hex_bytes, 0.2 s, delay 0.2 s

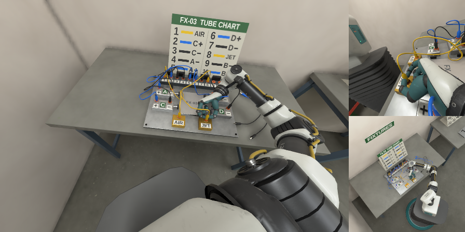R 175 440 273, -8 50 -86, -100 -6 5, 2, tips 25 35 106, 20 57 108, 6 45 63, -10 43 56, -22 42 51. Base. Head -27 48. Camera 486, 6 84 55, 100 -7 0

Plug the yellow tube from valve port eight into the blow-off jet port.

8418037D98B86EA77EEE4800800800800800800800800800800800800800800800800800800800800
